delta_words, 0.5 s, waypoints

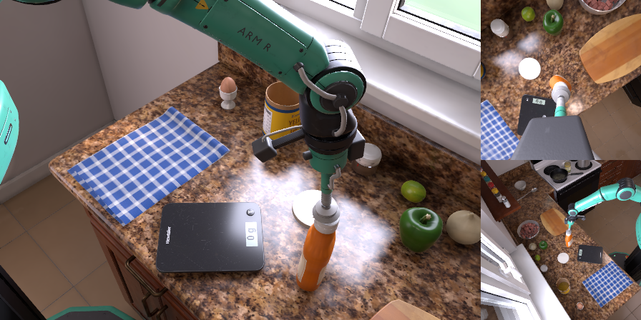R 152 551 389, 16 99 1, 29 -3 -96, 40. Camera 769, 2 74 67, 100 -2 0

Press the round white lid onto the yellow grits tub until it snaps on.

R left 9 up 6 away 28 tipnear 3 ccw 19 tipright 16
